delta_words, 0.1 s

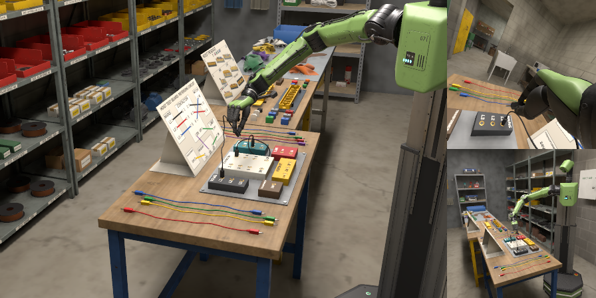R 57 677 1747, -17 88 -44, -59 -45 -67, 2, tips 15 35 124, 16 59 125, 7 45 63, -10 43 56. Base. Camera 1676, 0 40 92, 100 -1 0

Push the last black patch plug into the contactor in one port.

R right 1 away 2 tipaway 1 ccw 1 tipleft 1 close 2t500510497i502490497m500499501r500500500 B500500500
